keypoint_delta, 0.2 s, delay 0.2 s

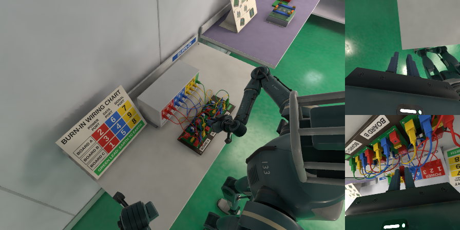R 216 911 594, -42 65 63, -83 0 -56, 13. L -99 762 85, -5 100 7, 82 0 57, 22. Base. Camera 1055, 1 82 57, 100 -1 0

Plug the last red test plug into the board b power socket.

R511561497480489498502489512 L500500500 B500500500
